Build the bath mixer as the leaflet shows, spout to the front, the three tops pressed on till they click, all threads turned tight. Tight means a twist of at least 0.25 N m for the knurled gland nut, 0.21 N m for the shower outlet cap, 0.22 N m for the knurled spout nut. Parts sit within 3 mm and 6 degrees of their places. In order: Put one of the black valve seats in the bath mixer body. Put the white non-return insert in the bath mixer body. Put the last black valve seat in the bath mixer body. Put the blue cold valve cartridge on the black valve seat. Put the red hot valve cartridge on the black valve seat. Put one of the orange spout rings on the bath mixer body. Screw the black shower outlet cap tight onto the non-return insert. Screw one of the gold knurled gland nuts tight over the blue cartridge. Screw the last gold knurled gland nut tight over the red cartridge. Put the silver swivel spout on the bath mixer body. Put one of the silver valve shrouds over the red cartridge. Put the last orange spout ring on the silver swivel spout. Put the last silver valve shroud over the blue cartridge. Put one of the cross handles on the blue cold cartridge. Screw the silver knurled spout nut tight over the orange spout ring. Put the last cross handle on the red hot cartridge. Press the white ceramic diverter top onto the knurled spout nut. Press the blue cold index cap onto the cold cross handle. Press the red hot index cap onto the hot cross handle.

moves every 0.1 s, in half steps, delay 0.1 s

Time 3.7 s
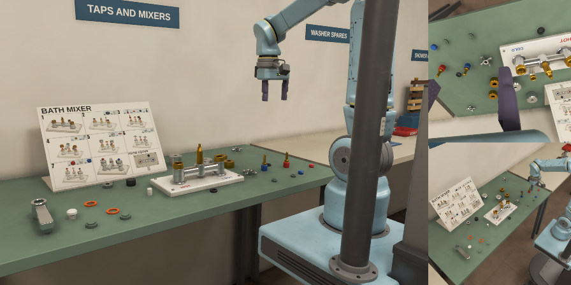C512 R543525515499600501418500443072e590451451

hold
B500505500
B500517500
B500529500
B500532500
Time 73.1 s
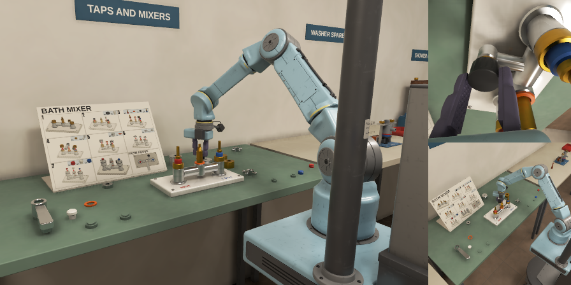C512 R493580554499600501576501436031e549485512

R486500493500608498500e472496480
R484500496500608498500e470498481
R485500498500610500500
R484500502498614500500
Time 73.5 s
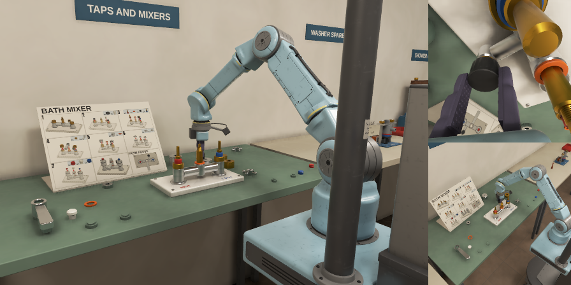C512 R490580553499600501505501400031e542484508

R484500504498616500500
R487500507498618500500
R488500511498618499500
R491500513498618499500
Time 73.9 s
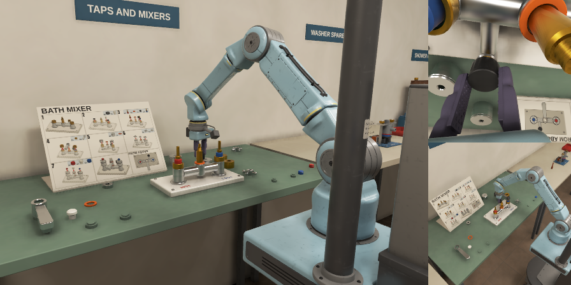C512 R487580554499600501427500432031e534485503

R495500514500618500500
R498500515500620500500
R502500514500618500500
R506500515500620500500
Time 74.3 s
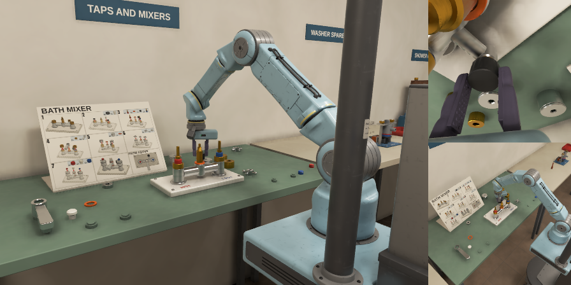C512 R486580557499600501401499515031e527488499

R507500513500618500500
R511500510500618500500
R512500507500618500500
R514500505500618500500
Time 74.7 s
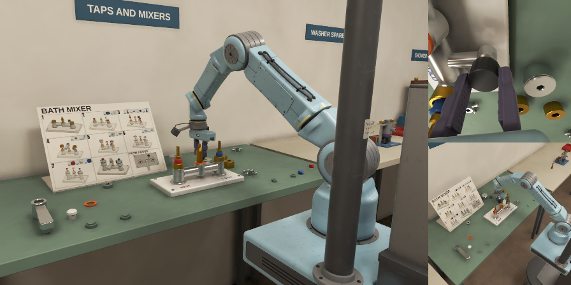C512 R488580560499600501449499586031e521490495

R515500502500618500500
R516500498500620500500
R515500494500618500500
R513500493498612500500
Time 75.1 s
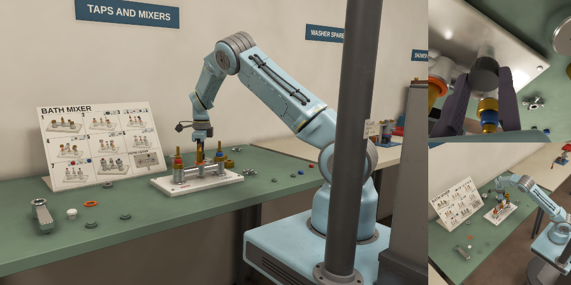C512 R491580560500600501535499594031e514492490

R510500491498600500500
R508500490500586500500
R506500490500574500500e481508480
R504500491500566500500e483508484
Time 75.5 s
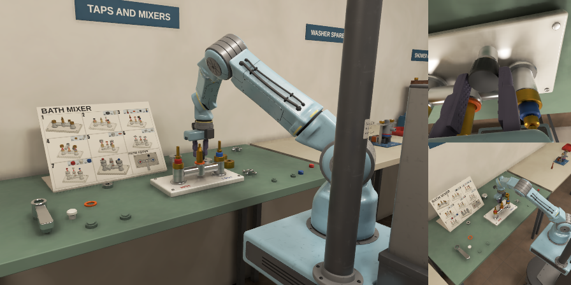C512 R493580558499600501587500550033e509494485

R502500491500560500500
R500500492500552500500
R500502494498542500500
R501502496498530500500e483516490
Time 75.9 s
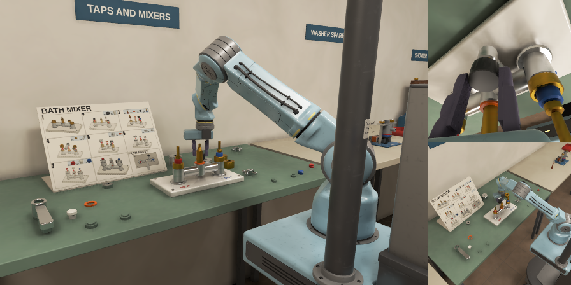C512 R494580557499600501599501511032e506496482

R500500498500516500500
hold
hold
R500500500500500498510
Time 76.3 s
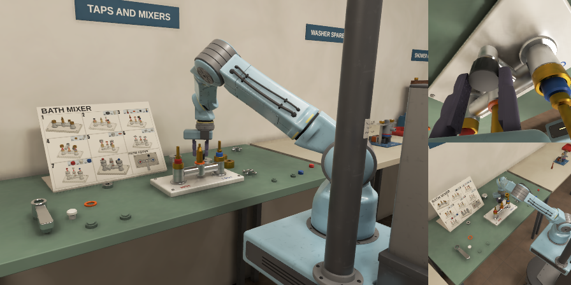C512 R494580556499600501600501501031e504498481

R500500500500500498509
hold
hold
hold
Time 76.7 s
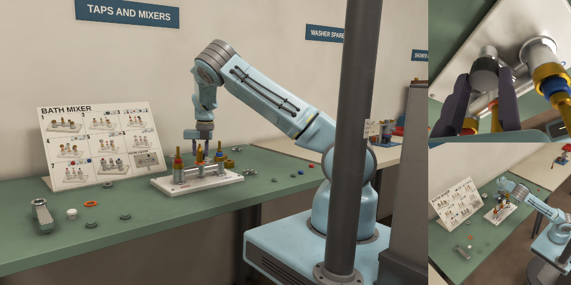C512 R494580556500600501600500501035e504498481

hold
R500494500500500500521
R504482499500496500500
R507466504500480500500
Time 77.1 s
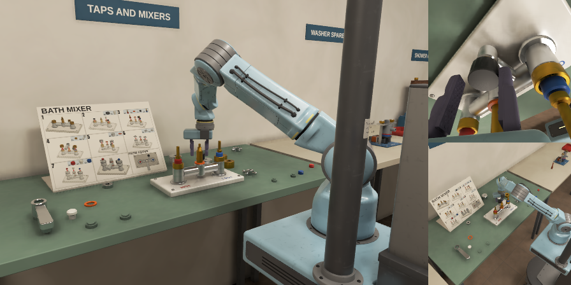C512 R494578556500600501600500502048e505497480

R512458515500452500500
R517456525500428500500
R520456530500416500500
R520460532500412500500
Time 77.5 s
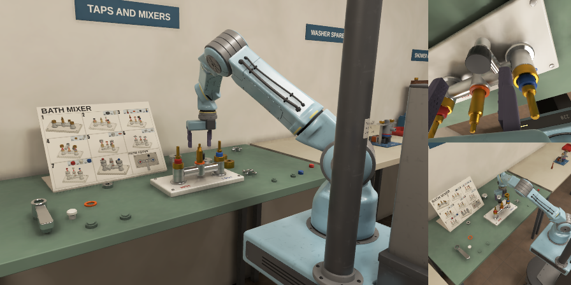C512 R498569561500600501587499549062e513490485

R521464534498412500500
R521468534498410500500
R521472536500410500500
R521476536500410500500
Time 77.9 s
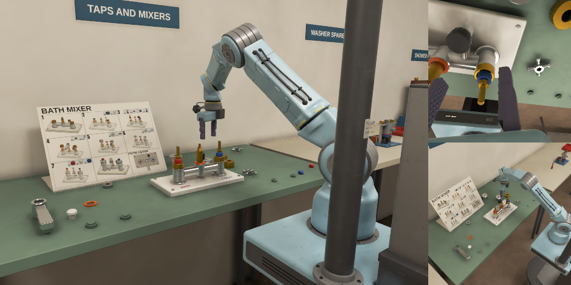C512 R502561568500600501538499593062e523485493

R524484537500410500500
R524494539500410500500
R524504539500410500500
R521516536500410500500
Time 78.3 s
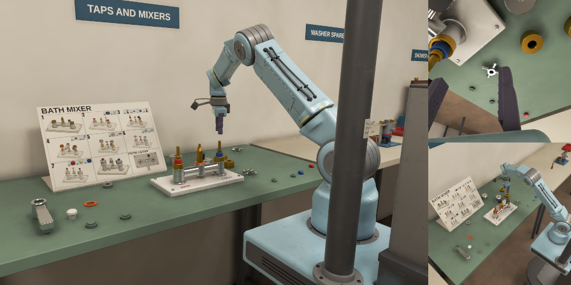C512 R508560576500600501472499596062e532485501

R520528530500410500500
R516538523500412500500
R511544518500410500500
R508548515500410502500
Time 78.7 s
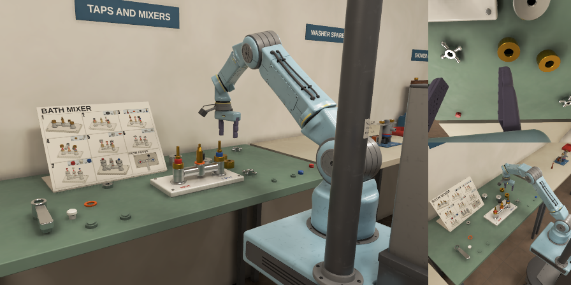C512 R511567582500600501418500557062e538489509

R507552511500410500500
R504554507500412500500
R501552504500416500500
R502548501500428500500
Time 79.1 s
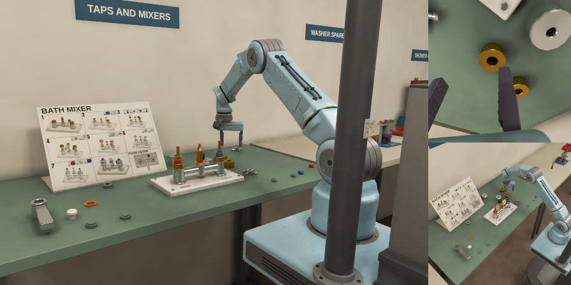C512 R512579584500600501400500494062e542493516

R502540500500444500500
R500526500500464502500
R500512500502484501500
R500502500500496500500
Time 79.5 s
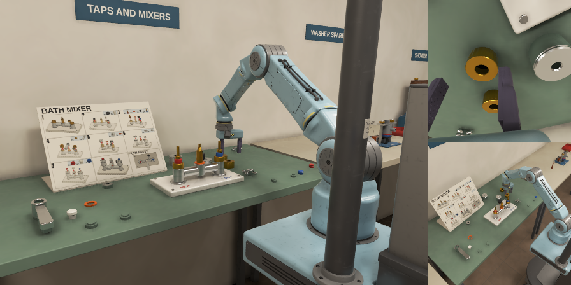C512 R513585584499600501406500465062e544495519

hold
hold
R500514515
R497532530
